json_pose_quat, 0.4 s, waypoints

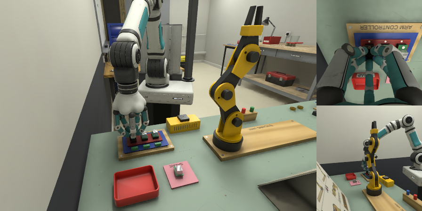R 548 -8 868, 0 0 -100, 51 86 0, 20, tips 0 -19 147, 17 -6 147, 11 14 147, -11 15 147, -17 -6 147. Base. Camera 983 153 1188, -89 -14 -44, -15 99 -1
{"arm": {"position": [0.548, -0.008, 0.868], "rotation": [0.001, -0.262, -0.965, 0.002], "gripper": 0.020, "thumb": [0.000, -0.019, 0.147], "index": [0.017, -0.006, 0.147], "middle": [0.011, 0.014, 0.147], "ring": [-0.011, 0.015, 0.147], "little": [-0.017, -0.006, 0.147]}, "base": [0.000, 0.000, 0.000]}

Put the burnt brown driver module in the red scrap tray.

{"arm": {"position": [0.548, -0.008, 0.857], "rotation": [0.000, -0.262, -0.965, 0.001], "gripper": 0.021, "middle": [0.011, 0.015, 0.147], "little": [-0.018, -0.006, 0.147]}}
